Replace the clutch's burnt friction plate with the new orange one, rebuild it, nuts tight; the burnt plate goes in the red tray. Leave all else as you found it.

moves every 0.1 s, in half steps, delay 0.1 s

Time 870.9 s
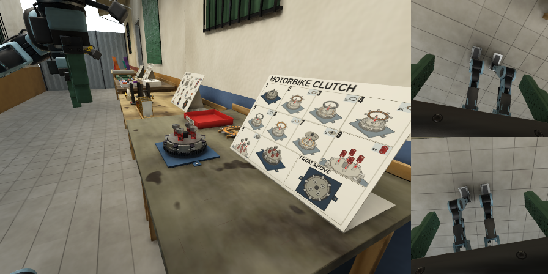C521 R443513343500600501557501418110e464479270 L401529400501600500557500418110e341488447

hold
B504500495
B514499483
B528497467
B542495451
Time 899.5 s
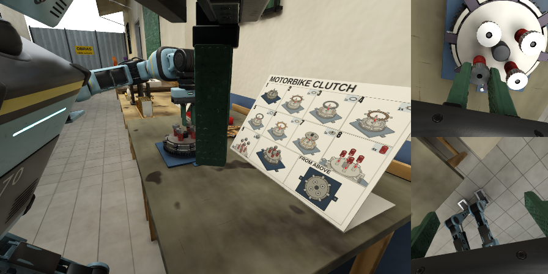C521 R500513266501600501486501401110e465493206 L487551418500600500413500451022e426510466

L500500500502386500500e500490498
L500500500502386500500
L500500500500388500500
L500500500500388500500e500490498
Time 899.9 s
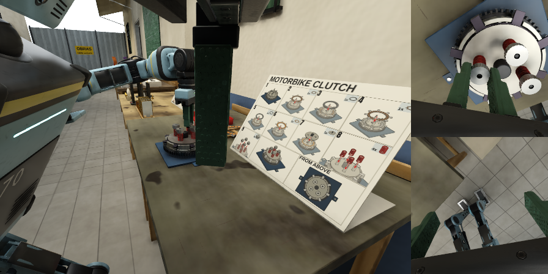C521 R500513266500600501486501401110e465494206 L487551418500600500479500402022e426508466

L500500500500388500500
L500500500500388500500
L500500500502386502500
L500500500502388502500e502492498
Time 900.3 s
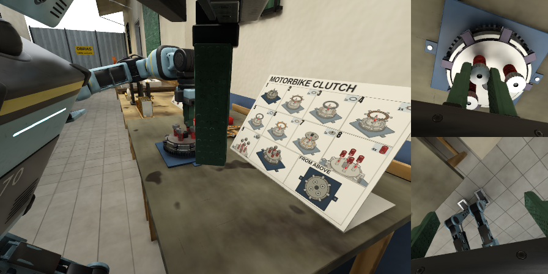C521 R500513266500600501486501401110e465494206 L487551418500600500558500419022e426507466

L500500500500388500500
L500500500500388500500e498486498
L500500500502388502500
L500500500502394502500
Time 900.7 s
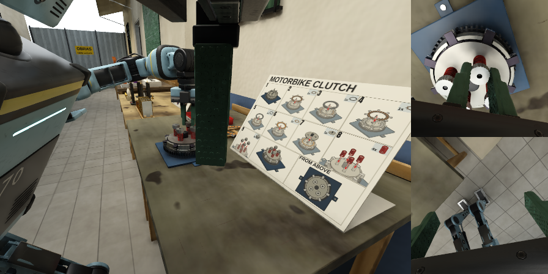C521 R500513266500600501486501401110e465493206 L487551418500600500599500489022e426505466

L500500500500434500500
L500500500500476500500
hold
hold
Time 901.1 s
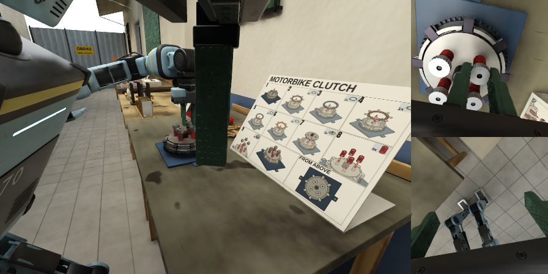C521 R500513266500600501486501401110e465493206 L487551418500600500592500538022e426505466

L500500500500500500510
hold
hold
hold
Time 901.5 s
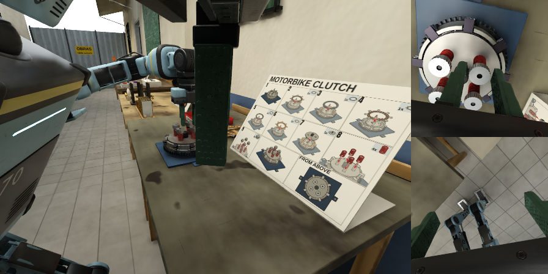C521 R500513266500600501486501401110e465493206 L487551418500600500592500538032e426505466

L500500500500508500500
L500500500500546500500
L500500500500588500500e504502498
L500500500500608500500
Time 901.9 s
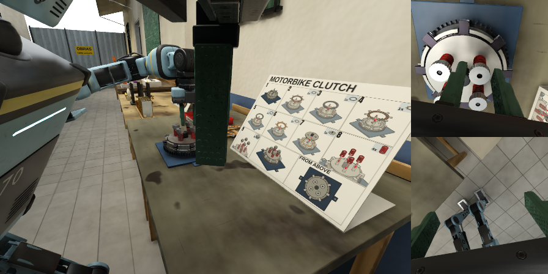C521 R500513266500600501486501401110e465493206 L487551418500600500599500516032e426505466

L500500500498612500500
L500500500498612500500e502506500
L500500500500614500500
L500500500500614500500
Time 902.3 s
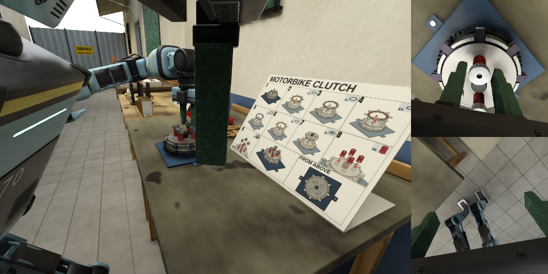C521 R500513266500600501486501401110e465494206 L487551418500600500579500438032e426506466

L500500500500612500500e502506500
L500500500500612500500
L500500500500614500500e502504500
L500500500498612500500
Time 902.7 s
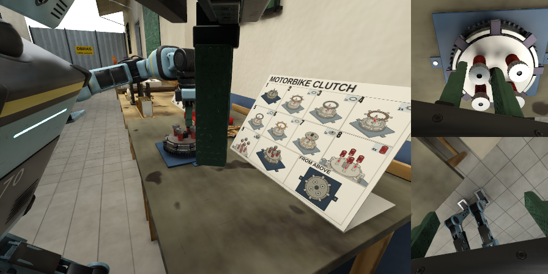C521 R500513266500600501486501401110e465494206 L487551418500600500506500400032e426508466

L500500500498612500500e500502500
L500502500500612500500
L500500500500612500500
L500500500500614500500e502506500
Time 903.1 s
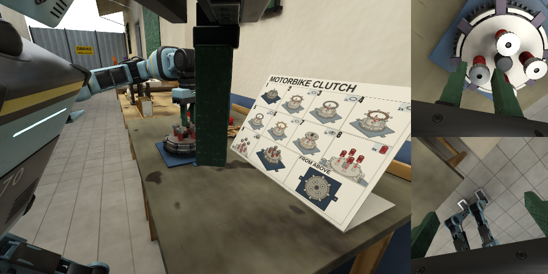C521 R500513266500600501486501401110e465494206 L487551418500600500430500429032e427509466

L500500500500612500500
L500500500500612500500
L500500500500612500500e498502500
L500500500498612500500
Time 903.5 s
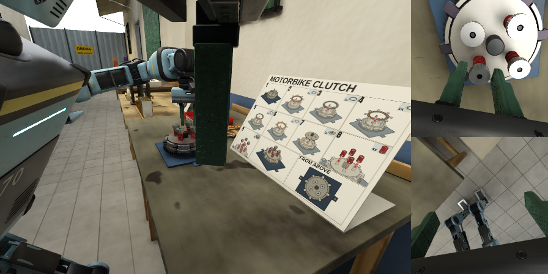C521 R500513266500600501486501401110e465494206 L487551418500600500400500504032e427511466

L500500500498612500500
L500500500500612500500e500504502
L500500500500606500500
L500500500500566500500
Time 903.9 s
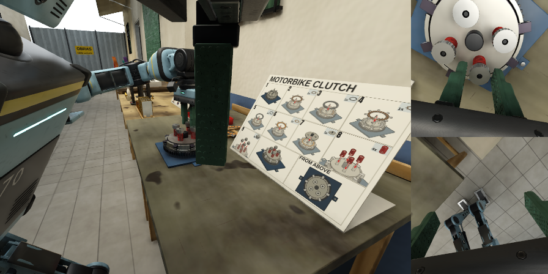C521 R500513266500600501486501401110e465494206 L487551418500600500436500577032e427511466

L500500500500524500500
hold
L500500500500500500478
hold
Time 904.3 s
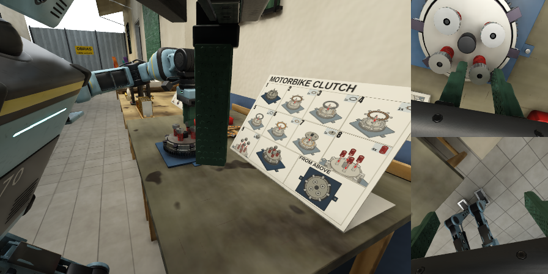C521 R500513266500600501486501401110e465494206 L487551418500600500452499588031e428512466

hold
hold
L500500500500492500500
L500500500500454500500
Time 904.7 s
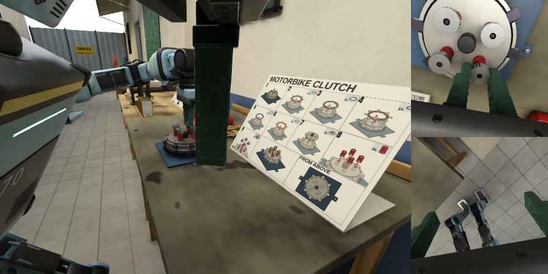C521 R500513266500600501486501401110e465494206 L487551418500600500452499588022e428512466

L500500500500412500500e498492502
L500500500500390500500
L500500500502388500500
L500500500502388500500e498494500
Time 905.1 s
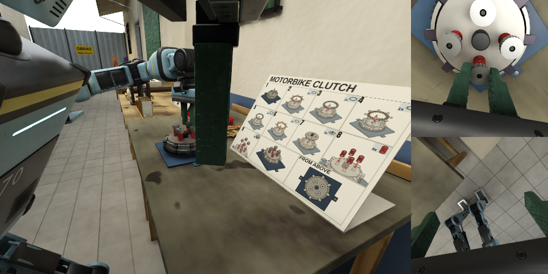C521 R500513266500600501486501401110e465493206 L487551418500600500409500541022e427511466

L500500500502388500500
L500500500502388500500
Re498500500 L500500500502386500500e498492500
Re502506502 L500500500500386500500
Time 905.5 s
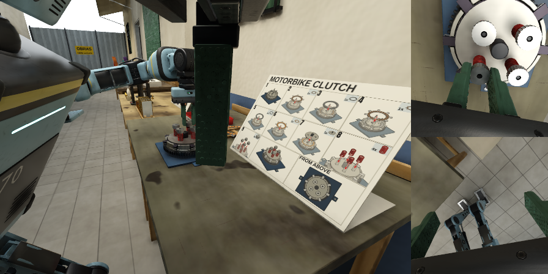C521 R500513266500600501486501401110e465493206 L487551418500600500408500460022e427510466

L500500500500388500500
L500500500502388500500e502494498
L500500500500388500500
L500500500500386500500e500490498
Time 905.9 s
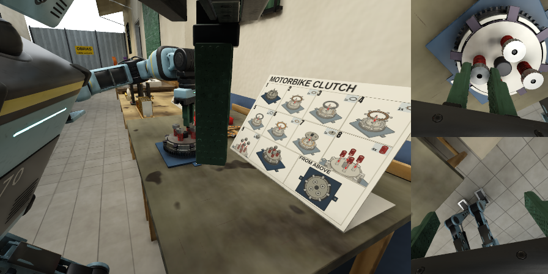C521 R500513266501600501486501401110e465494206 L487551418500600500468500405022e426509466

L500500500502386502500
L500500500500386500500
L500500500500388500500e500492498
L500500500502388500500
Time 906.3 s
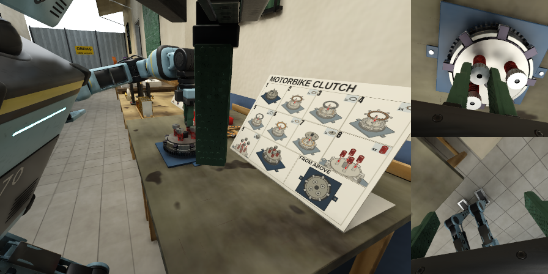C521 R500513266500600501486501401110e465493206 L487551418500600500550500413022e426508466

L500500500502388500500
L500500500500388500500e500492498
L500500500500386500500
L500500500500386500500
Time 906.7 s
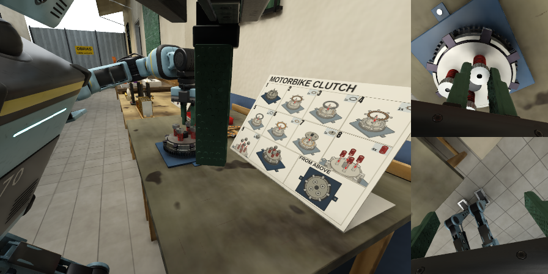C521 R500513266500600501486501401110e465494206 L487551418500600500598500478022e426506466

L500498500500396500500e500490498
L500494500500434500500
L500490500500476500500
L500492500
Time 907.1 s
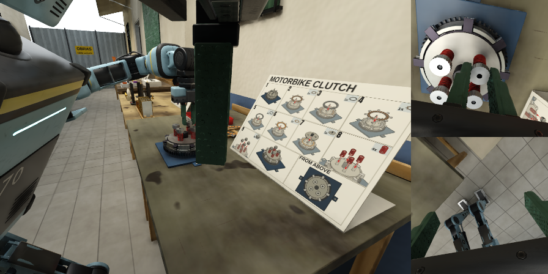C521 R500513266500600501486501401110e465493206 L487550418500600500592500538022e425504466

hold
hold
hold
L500490500
L500482500500502500500
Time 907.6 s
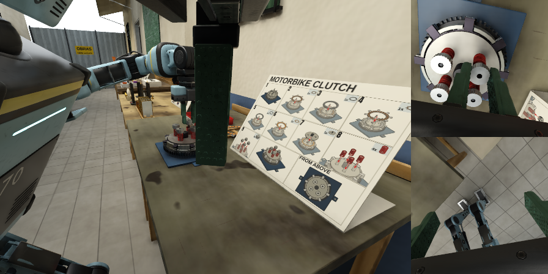C521 R500513266500600501486501401110e465493206 L487549418500600500592500538022e426504466

L504474504500514500500
L513472509500528500500
L528478517500534500500
L543488526500536500500
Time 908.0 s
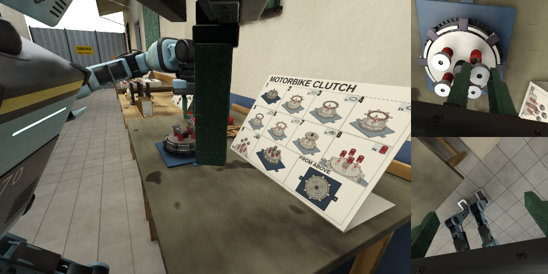C521 R500513266500600501486501401110e465493206 L489544420500600500597500525022e426502465

L554496535500536500500
L558500538502536500500e526498483
L558508538502536500500e524498483
L556518537500536498500
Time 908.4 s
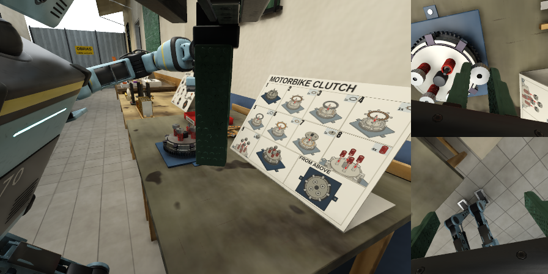C521 R501513266500600501486501401110e465494206 L500543427499600500600501499022e431502462

L545538532500536498500
L532558521500536500500
L515568511502536500500
L504570504500534498500
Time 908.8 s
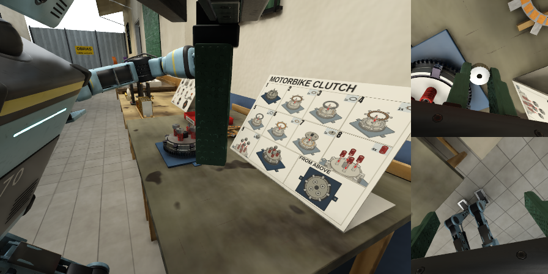C521 R500513266500600501486501401110e465494206 L509552433499600500596501472022e436506460

L500568500500534498500
L500564500500536500500e496520504
L500552500500534500500
L500540500500528500500
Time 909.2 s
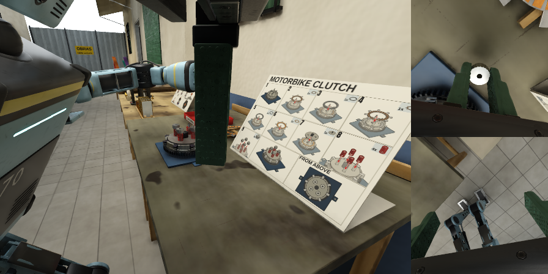C521 R500513266500600501486501401110e465494206 L509567433500600500585500448022e436512461

L498530500500516500500
L498520500500506500500
L500510500
hold
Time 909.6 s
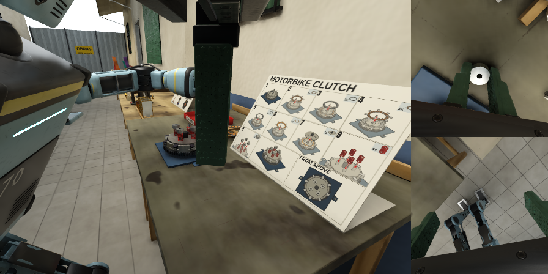C521 R500513266500600501486501401110e465494206 L509572433500600500579500439022e436515461

hold
hold
L500502500500500500512
hold
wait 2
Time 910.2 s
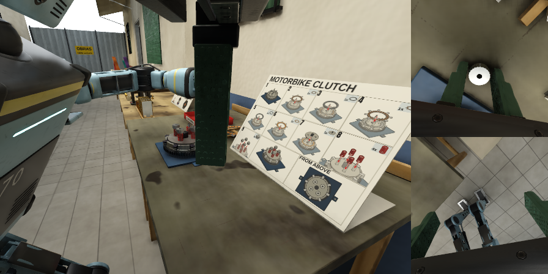C521 R500513266500600501486501401110e465494206 L509573433500600500579500439034e436515461

L500488500500502500500
L500468500500506500500
L502442500500514500500
L502418500500526500500
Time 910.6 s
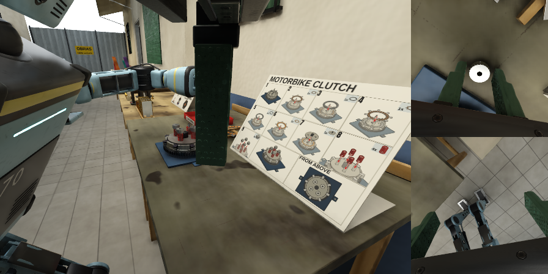C521 R500513266500600501486501401110e465494206 L509570433500600500578500437034e436514461

L493406491500534500500e499458494
L480406478500536500500
L462426460500536500500
L444458439500536500500
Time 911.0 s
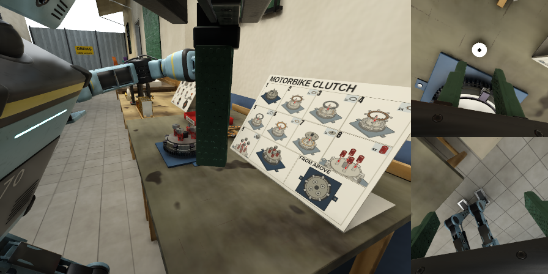C521 R501513266500600501486501401110e466494206 L507551431500600500562500421034e436506460

L432486426500536502500
L428498423500534502500e487492507
L430500425498534502500
L435500428498536502500
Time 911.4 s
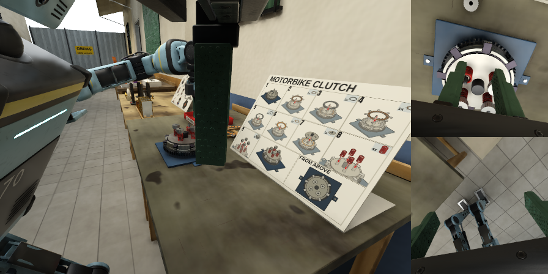C521 R500513266500600501486501401110e465494206 L494545416500600501539501408034e432504462

L446504441498536502500
L460502458498536500500
L475502474498552500500
L491500489500582502500e506504497
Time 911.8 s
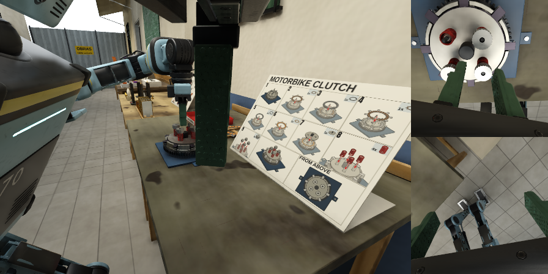C521 R500513266500600501486501401110e465494206 L482545404501600500513500401034e432504462

L500500496500604502500e506504497
L500500500498610500500
L500500500498612500500
L500500500500614500500e504510500
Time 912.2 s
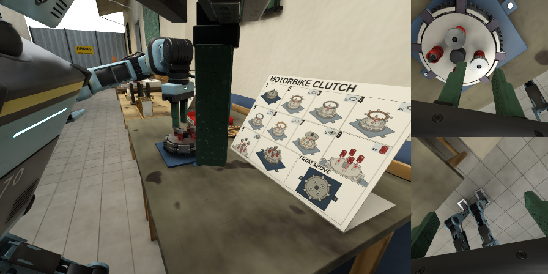C521 R501513266500600501486501401110e465494206 L481545402500600500446500416034e433505462

L500500500500612500500
L500500500500612500500
L500502500500612500500e502506500
L500500500500614500500
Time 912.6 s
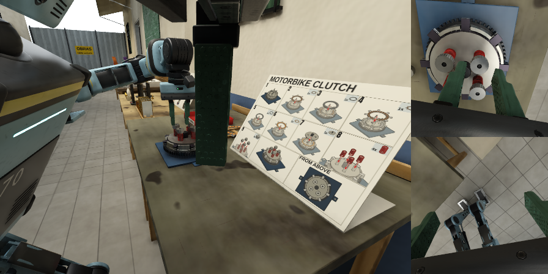C521 R500513266500600501486501401110e465494206 L481545402500600500401500484034e434508462

L500500500498614500500
L500502500498612500500
L500500500500612500500e502508502
L500500500500612500500
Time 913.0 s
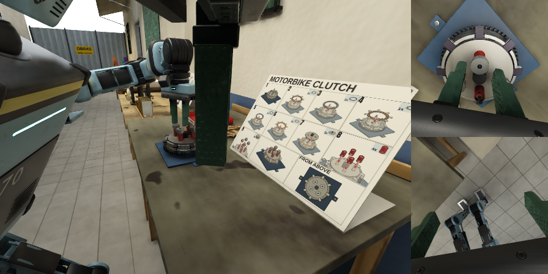C521 R500513266500600501486501401110e465494206 L481546402500600500422500563034e434510462

L500500500500614500500
L500500500500612500500e500508502
L500500500500612500500
L500500500498612500500
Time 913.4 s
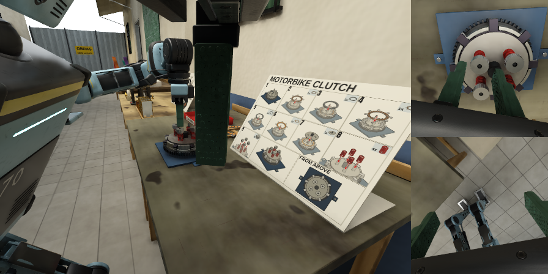C521 R500513266500600501486501401110e465494206 L481546402500600500495500600034e435512461

L500500500498588500500
L502500500500544500500e498498502
hold
hold
